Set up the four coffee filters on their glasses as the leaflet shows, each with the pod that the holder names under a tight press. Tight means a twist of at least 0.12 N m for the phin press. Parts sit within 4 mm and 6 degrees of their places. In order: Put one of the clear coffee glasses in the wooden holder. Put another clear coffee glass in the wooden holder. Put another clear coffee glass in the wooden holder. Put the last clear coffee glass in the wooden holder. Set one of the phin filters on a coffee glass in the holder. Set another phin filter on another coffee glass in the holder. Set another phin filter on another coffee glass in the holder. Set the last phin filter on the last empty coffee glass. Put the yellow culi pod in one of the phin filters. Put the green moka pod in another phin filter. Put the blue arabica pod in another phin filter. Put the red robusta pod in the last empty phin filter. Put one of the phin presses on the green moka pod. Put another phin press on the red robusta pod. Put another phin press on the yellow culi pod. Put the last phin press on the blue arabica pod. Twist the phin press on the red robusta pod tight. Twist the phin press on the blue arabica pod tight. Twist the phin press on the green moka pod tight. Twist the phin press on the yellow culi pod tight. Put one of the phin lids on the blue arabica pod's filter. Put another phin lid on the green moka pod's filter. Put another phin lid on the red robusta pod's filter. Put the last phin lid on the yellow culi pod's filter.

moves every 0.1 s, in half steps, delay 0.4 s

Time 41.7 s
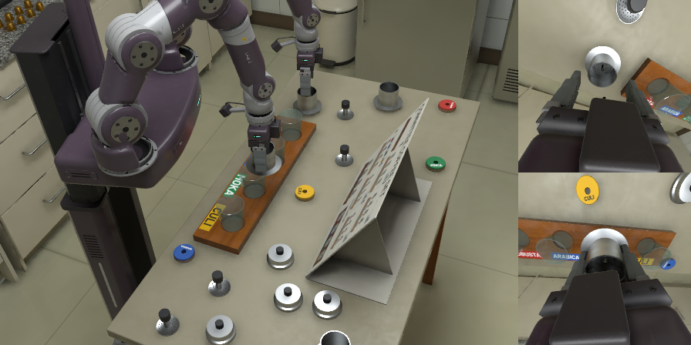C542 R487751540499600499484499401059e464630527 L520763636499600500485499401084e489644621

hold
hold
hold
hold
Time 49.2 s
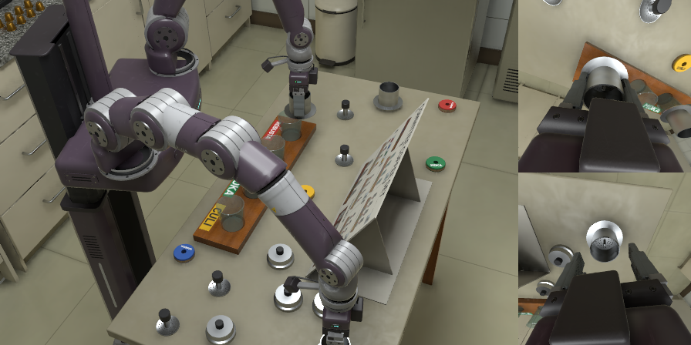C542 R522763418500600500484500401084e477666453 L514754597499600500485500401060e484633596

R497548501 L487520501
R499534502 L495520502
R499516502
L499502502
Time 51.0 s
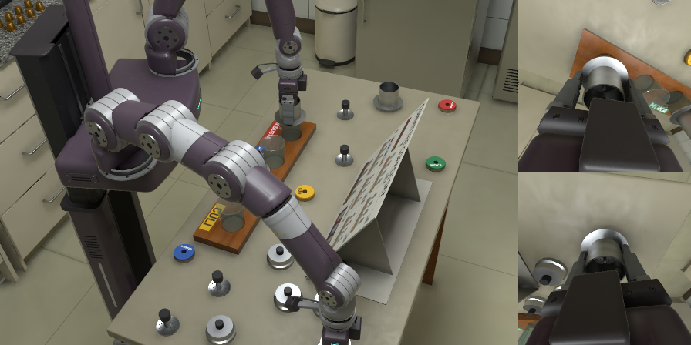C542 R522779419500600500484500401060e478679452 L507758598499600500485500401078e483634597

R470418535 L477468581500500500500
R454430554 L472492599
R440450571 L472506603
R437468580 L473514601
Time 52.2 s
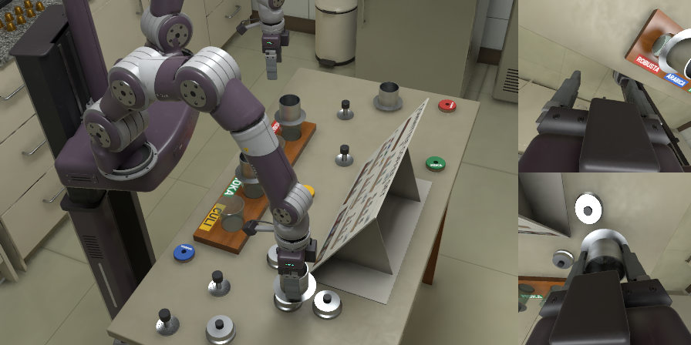C542 R503755453500600499484499401060e470639471 L495751643500600499484499401084e471631625

R509490558
R505494530
hold
hold
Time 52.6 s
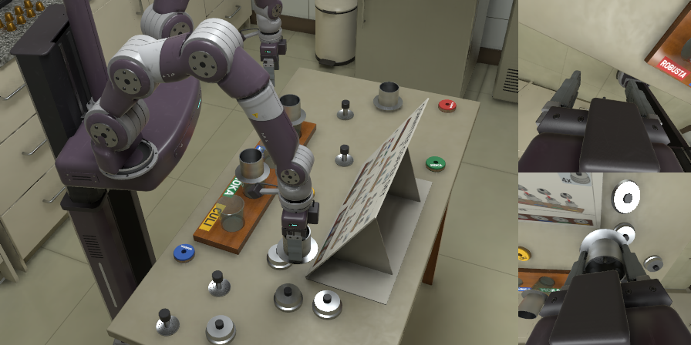C542 R506752474500600499484499401060e472635484 L494762649500600499484499401084e474640632

hold
R498498499
hold
hold
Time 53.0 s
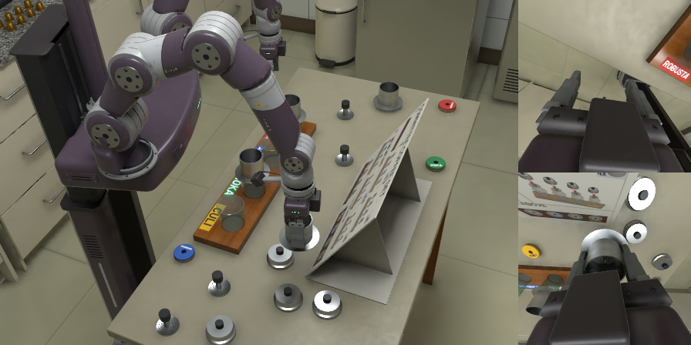C542 R507751478500600500484500401060e472635486 L494762649500600500484500401084e474640632

hold
hold
R497498497 L497498497
hold
hold
R498500499
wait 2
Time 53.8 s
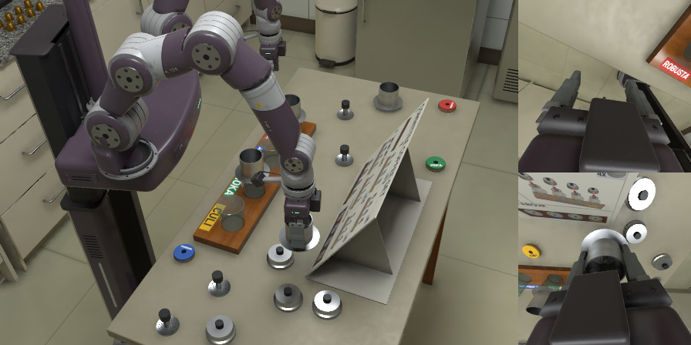C542 R507751477500600500484500401060e472635486 L494762648500600500484500401084e474640631

B500505494
B500513484
L499498502 B499523472
B499532461
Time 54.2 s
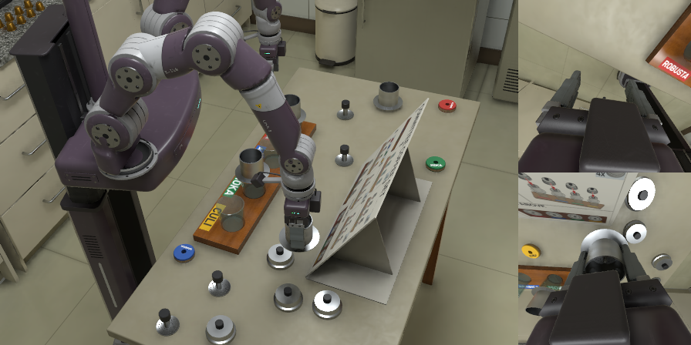C542 R507751477500600500484500401060e472635486 L494762648500600500484500401084e474640631

B500541451
B501548442
B501554435
B501559429
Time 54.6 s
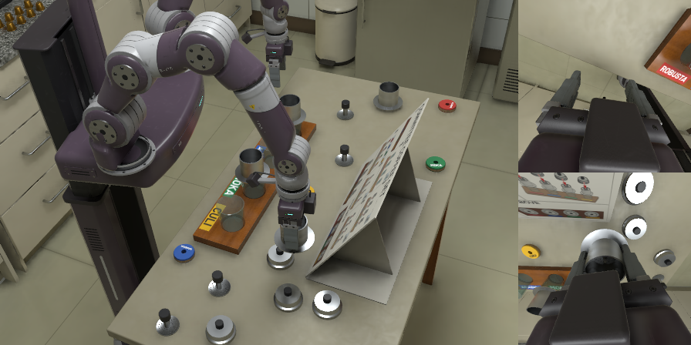C542 R502752478500600500477500403060e468635490 L502762650500600500477500403084e482639635

B501562424
B502564421
B502565421
B502564422
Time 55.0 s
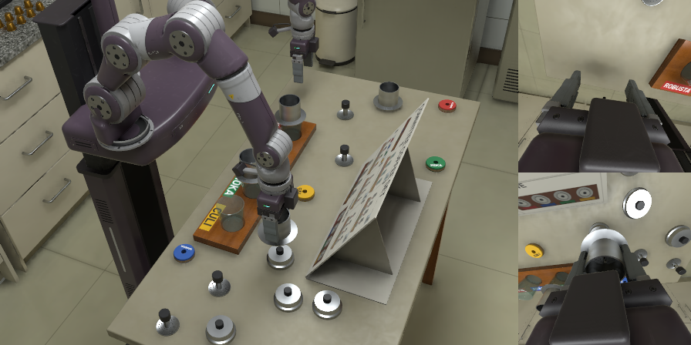C542 R492752484500600500459500409060e461635502 L525762653500600500459500409084e501640642

B502562425
B501558429
B501552436
B500546444
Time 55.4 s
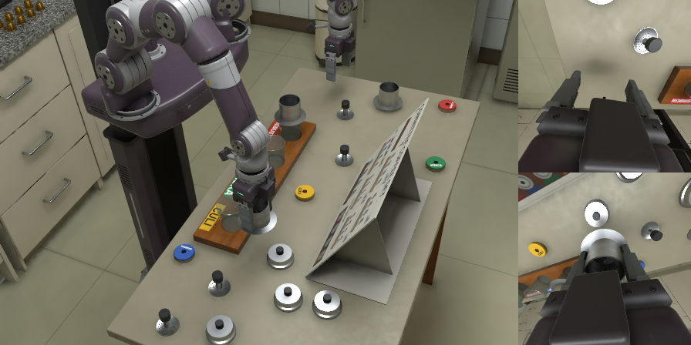C542 R481751494500600500438500421060e455635518 L552762650500600500439500421084e527640644

B500538454
B500530463
B500521474
B500511486
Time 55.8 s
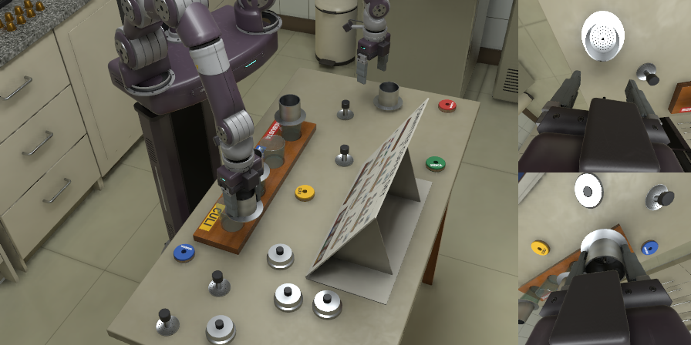C542 R474751503500600500424500435060e453635532 L574762643500600500425500434084e548639642

hold
hold
hold
hold
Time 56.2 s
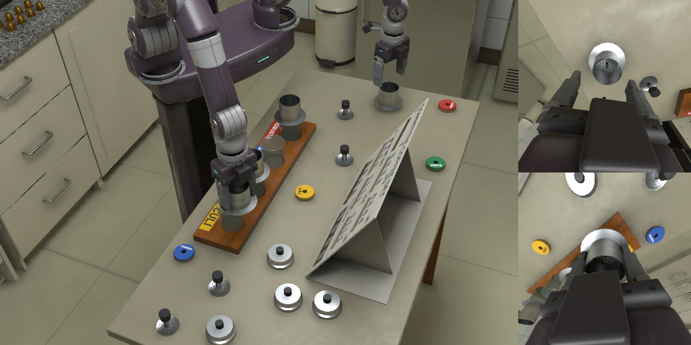C542 R472751507500600500419500441060e453635537 L583762638500600500419500441084e556639639

hold
hold
hold
hold
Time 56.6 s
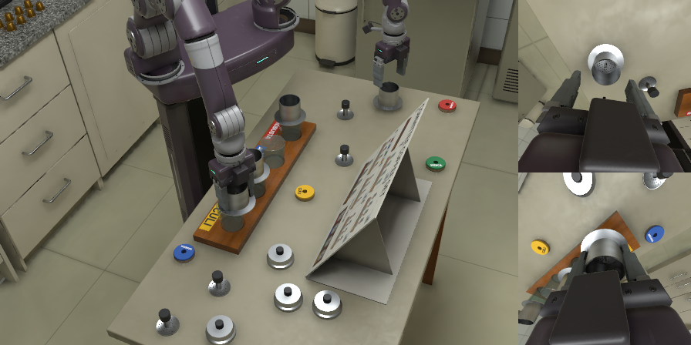C542 R471751507500600500419500441060e453635537 L582762638500600500419500441084e556639639

hold
hold
hold
hold
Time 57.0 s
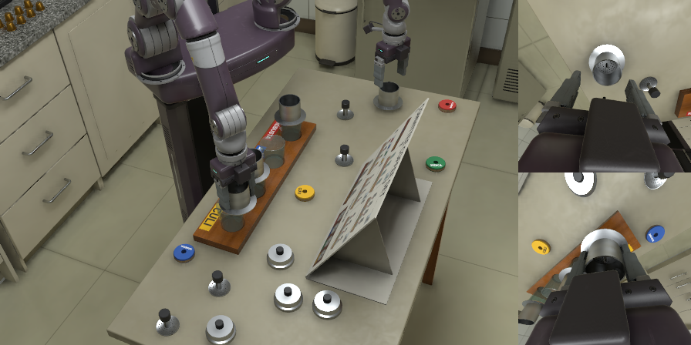C542 R472751507500600500419500441060e453635537 L582762638500600500419500441084e556640639

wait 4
R482504516 L498520495
R468512530 L500542489
R469520528 L499560491
R480524516 L499564497
R490524509 L498556499
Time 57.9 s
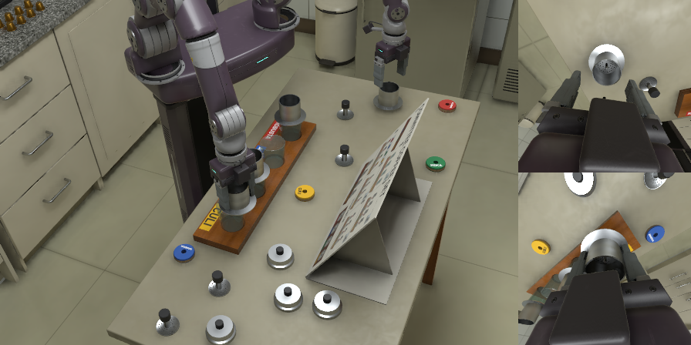C542 R470752508500600500419500441060e452634538 L582764637500600500419500441084e557641639

R497520503 L497538501
R497512503 L497518501
hold
hold
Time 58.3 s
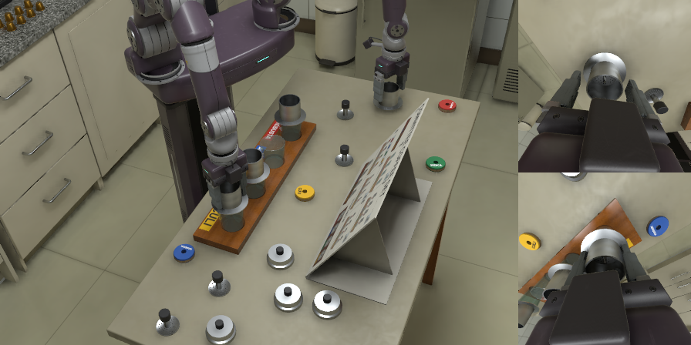C542 R466757512500600500419500441060e452636537 L583777636500600500419500441084e563652638

hold
R498498499
R498498499500500500518 L498498499500500500464
hold
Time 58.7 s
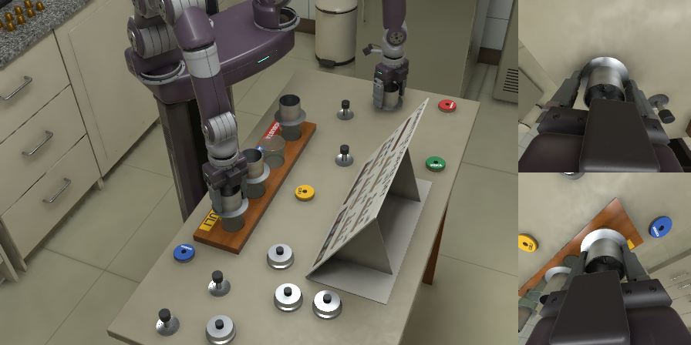C542 R466759512500600500419500441060e452638536 L582780636500600500419500441084e564654638

L497498501
hold
hold
hold
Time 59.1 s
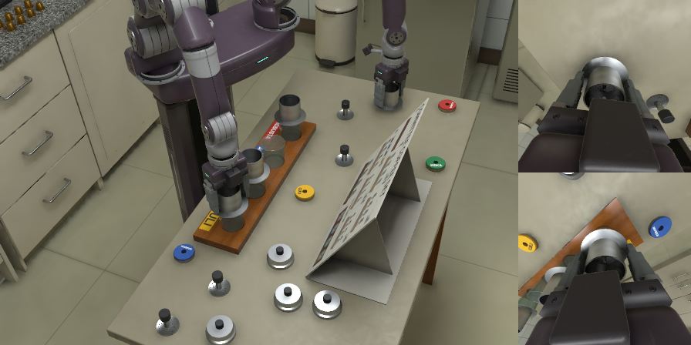C542 R466759512500600500419500441078e452638536 L582780636500600500419500441060e564654638

R497488501
R497464501
R500436500 L496488498
R502412501500502500500 L493468495
R522418494500506500497 L481454477
R556450484500510500500 L465448449
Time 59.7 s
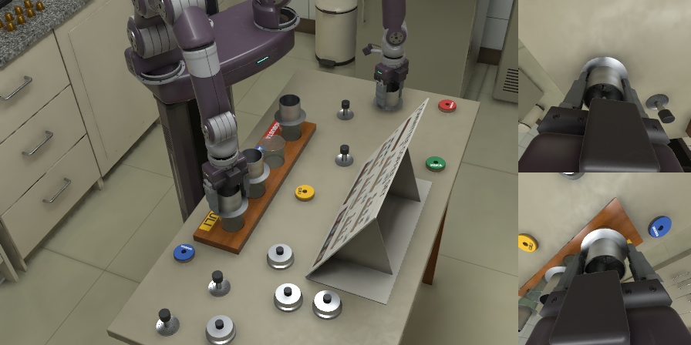C542 R466757512500600500419500441078e451635538 L582780636500600500419500441060e564654638

R584490476502512501500 L452454428
R593526474503512499500 L446464417
R583556478501512498500 L442472415
R564578486499512497500 L439474416
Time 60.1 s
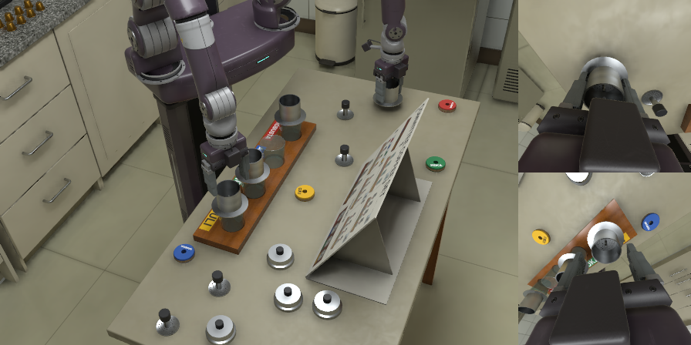C542 R470741511500600499417499444075e450627545 L580773633500600500420500441060e559647633

R540578493499510497500 L437476417
R519568497499506497500 L434476419
R504546500499504497500 L433476420
R499520502 L429476425
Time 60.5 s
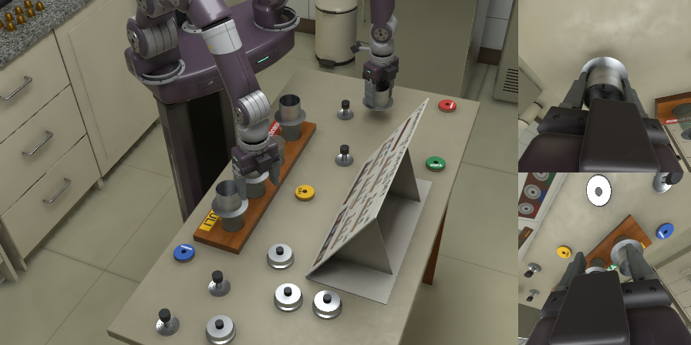C542 R488748506499600501413499451075e462639539 L569766615501600501419501441060e550639620

L426476428
L420476432
L418476436
L414476441
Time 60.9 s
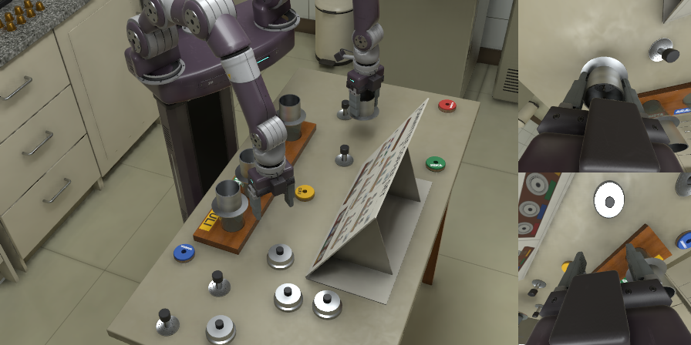C542 R492761505500600501411500455075e466647536 L555761597501600500420501441060e538635608

L412476446499500502500
L409476449
L407478453
L406480455
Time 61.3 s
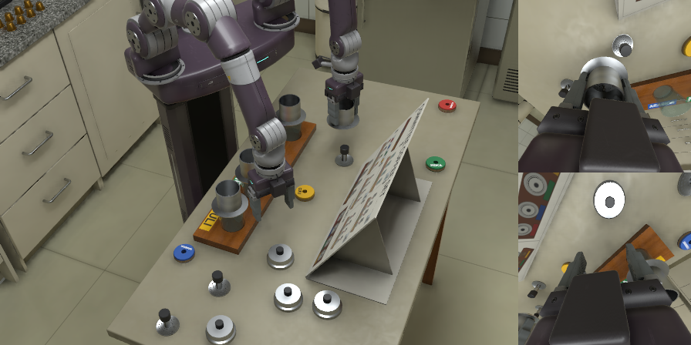C542 R492761505500600500411500455075e466647536 L538756583501600500420501441060e524631600

L406484455
L406492455
L420506463
L444522473499500502500
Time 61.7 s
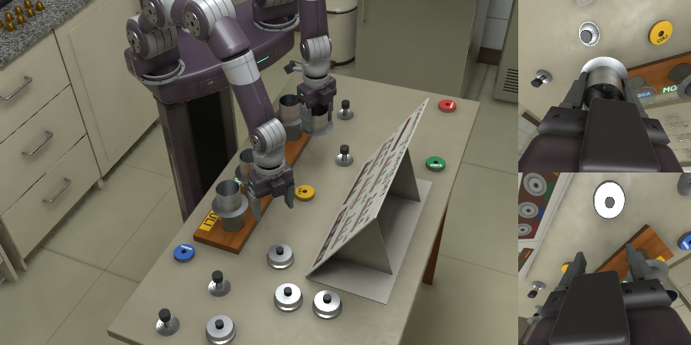C542 R492761505500600500411500455075e466647536 L518751572501600500420501441060e509628596

L469524485
L487512495
hold
hold
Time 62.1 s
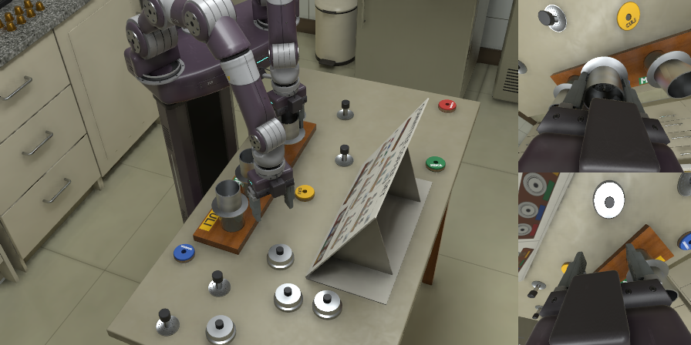C542 R492761505500600500411500455075e466647536 L500751564501600500419501441060e499630592

hold
hold
hold
hold
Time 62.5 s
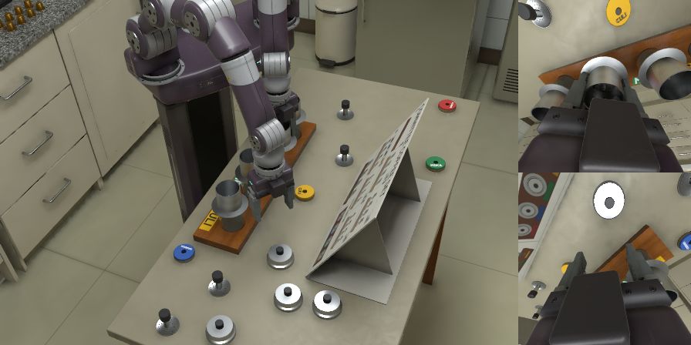C542 R492761505500600500411500455075e466647536 L498754562500600500420500441060e498632590

R501498503 L500498504
R503498503 L502498505
hold
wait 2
L485502515
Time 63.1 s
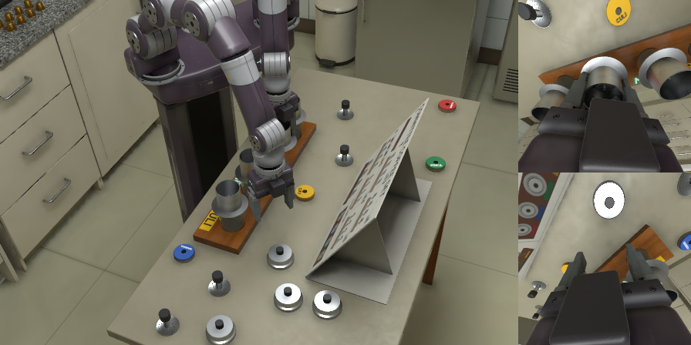C542 R492761505500600500411500455075e466647536 L498754563500600500420500441060e498632591

L472506530
L472512530
L483518521
L492520510
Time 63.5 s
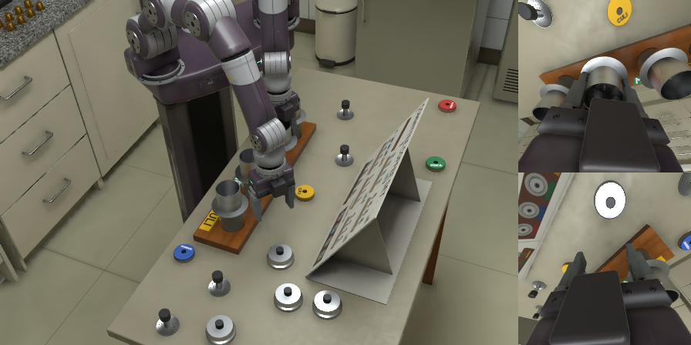C542 R493761505500600500411500455075e466647536 L497754564500600500420500440060e497632591

L498518504
L499510502
L499502502500500500518
hold
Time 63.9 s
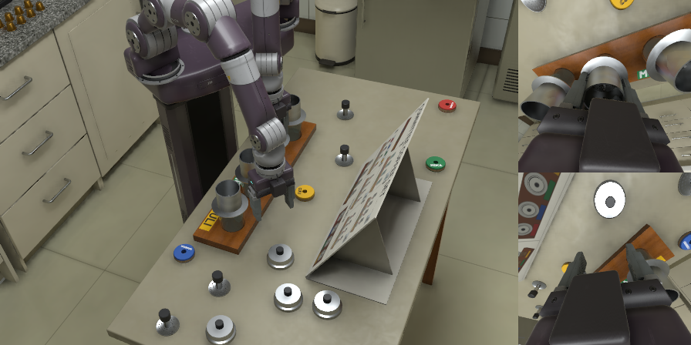C542 R492761505500600500411500455075e466647536 L493758568500600500420500441060e494634590

hold
hold
hold
hold
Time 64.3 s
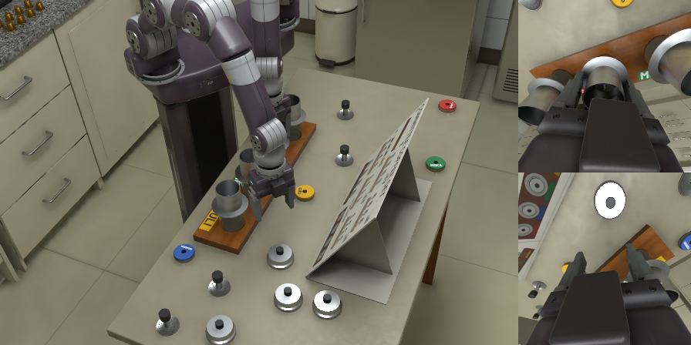C542 R493761505500600500411500455075e466647536 L493759568500600500420500441078e494635589

L498494504
L498474504
R500498504 L501448503
R509504519 L510424508
R519512538 L519412521500500500497
R531520561 L545430543
